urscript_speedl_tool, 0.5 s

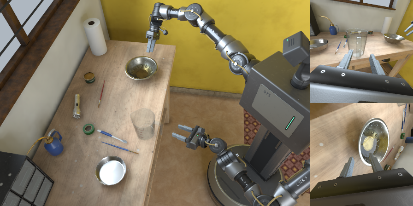R -93 1116 1252, -27 79 -55, -35 -61 -71, 45. L 51 1104 647, -86 15 49, 51 15 84, 50. Camera 2104, -4 80 60, 100 6 0

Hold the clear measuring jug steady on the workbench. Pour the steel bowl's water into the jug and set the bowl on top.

speedl(in_tool([-0.001, 0.000, 0.000, 0.00, 0.00, 0.00]), a=5) # right
rq_move(150) # right
speedl(in_tool([-0.015, 0.005, 0.043, 0.27, 0.12, -0.27]), a=5) # left
rq_move(139) # left
